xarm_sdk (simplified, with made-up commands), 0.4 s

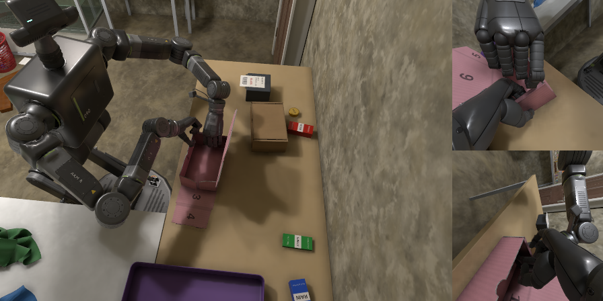R 428 83 86, 60 5 -79, -8 100 1, 22, tips 17 23 108, 16 78 110, 6 43 74, -10 40 67, -21 39 60. L 466 125 29, 0 0 -100, -5 100 0, 8, tips 15 -37 123, 21 -59 124, 4 -59 124, -12 -59 122, -27 -60 109. Base. Camera 715 -626 1053, -14 57 -81, 97 25 1
right.set_servo_cartesian([428.0, 83.2, 86.2, 179.5, 37.4, -175.9])
right.set_gripper_position(199)
right.move_thumb(16.9, 23.3, 107.5)
right.move_index(15.8, 78.4, 110.4)
right.move_middle(6.1, 43.2, 74.3)
right.move_ring(-9.9, 40.4, 66.5)
right.move_little(-21.2, 38.9, 59.9)
left.set_servo_cartesian([466.3, 124.8, 29.2, -179.8, -0.2, -177.4])
left.set_gripper_position(67)
left.move_thumb(14.5, -36.7, 123.4)
left.move_index(20.8, -59.3, 124.4)
left.move_middle(4.0, -59.2, 123.6)
left.move_ring(-12.4, -58.5, 121.5)
left.move_little(-27.4, -59.6, 109.2)
base.move(0.0, 0.0, 0.0)

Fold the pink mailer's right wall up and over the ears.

right.set_servo_cartesian([441.2, -31.2, 112.9, 177.0, 16.6, -176.8])
right.set_gripper_position(294)
right.move_thumb(15.3, 14.4, 109.6)
right.move_index(15.4, 81.1, 110.0)
right.move_middle(5.9, 43.3, 74.1)
right.move_ring(-9.3, 40.4, 65.9)
right.move_little(-21.2, 38.8, 59.5)
left.set_servo_cartesian([465.8, 122.6, 41.7, -179.8, -0.2, -176.6])
left.set_gripper_position(220)
left.move_thumb(14.6, -26.6, 124.1)
left.move_index(20.9, -67.5, 125.3)
left.move_middle(4.1, -67.4, 124.5)
left.move_ring(-12.5, -68.1, 121.4)
left.move_little(-27.5, -69.6, 109.2)
